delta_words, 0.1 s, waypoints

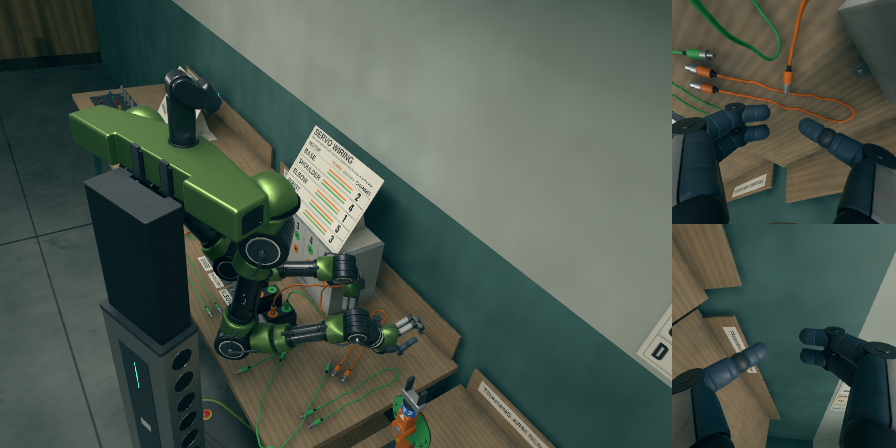R 371 1103 1001, 93 11 35, 10 -99 5, 30, tips 0 -24 129, 12 23 130, -12 23 130. L 199 1230 1198, 17 98 -10, 31 4 95, 28, tips 0 23 130, 12 -22 130, -12 -22 130. Base. Camera 1359, 7 59 81, 99 -11 0

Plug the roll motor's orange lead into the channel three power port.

R right 0t500500500i500501499m500500500 L right 2 down 56 ccw 1 close 1t500501499i500500500m500500500 B499500500
